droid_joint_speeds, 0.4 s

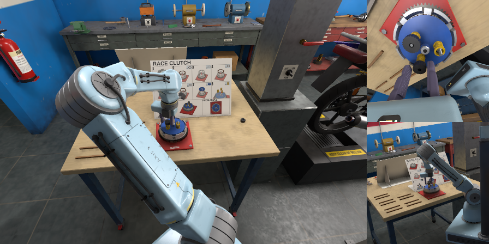R joints -25 42 -74 112 25 75 152, 465 -186 110, 0 0 -100, -88 -48 0, 34. Torso joints 456. Head -40 42. Camera 4 130 610, 57 -48 -67, -64 -76 0

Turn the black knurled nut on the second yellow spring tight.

[0.29, -0.30, 0.54, -0.08, -0.29, -0.31, -1.27, 0.52, 0.000, 0.00, 0.00]
